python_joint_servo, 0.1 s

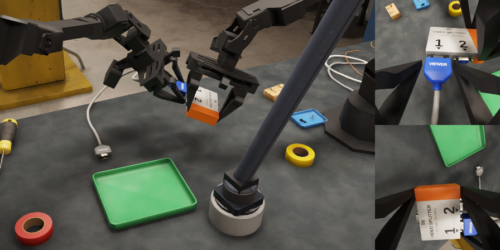R joints 72 5 109 3 45 103, 189 -56 114, 8 36 -93, 53 78 34, 65. L joints 56 29 77 40 60 93, 269 -49 118, -30 -55 -78, -81 57 -10, 50. Camera -448 470 636, 66 -50 -56, -57 -82 6
right.servo_j([1.251, 0.081, 1.895, 0.050, 0.793, 1.793])
right.gripper.move(0.065)
left.servo_j([0.985, 0.513, 1.338, 0.692, 1.045, 1.627])
left.gripper.move(0.050)

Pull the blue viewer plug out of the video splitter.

right.gripper.move(0.059)
left.servo_j([0.988, 0.514, 1.335, 0.673, 1.056, 1.654])
